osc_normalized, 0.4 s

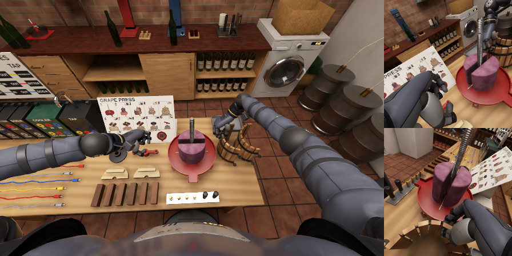R 534 -161 157, -33 -13 -93, -5 99 -11, 5, tips 15 35 124, 21 55 126, 5 55 125, -12 52 123, -27 51 109. L 414 190 266, -7 -30 -95, -97 24 0, 14, tips 17 -26 107, 17 -67 108, 6 -44 74, -10 -40 66, -21 -39 60. Base. Head 0 55. Camera 123 0 831, 57 0 -82, 0 -100 0

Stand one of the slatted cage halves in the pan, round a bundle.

[0.254, -0.058, 0.326, -0.016, -0.003, -0.404, 1.00, 0.000, 0.000, 0.000, 0.000, 0.000, 0.000, 0.000, 0.000, 0.000, 0.004, -0.015, -0.013, 0.000, 0.000, 0.000, 0.000, 0.000, 0.000, 0.000, 0.000, 0.000, 0.70, 0.000, 0.000, 0.000, 0.000, 0.000, 0.000, 0.000, 0.000, 0.000, 0.000, 0.000, 0.000, 0.000, 0.000, 0.000, 0.000, 0.000, 0.000, 0.000, 0.000]
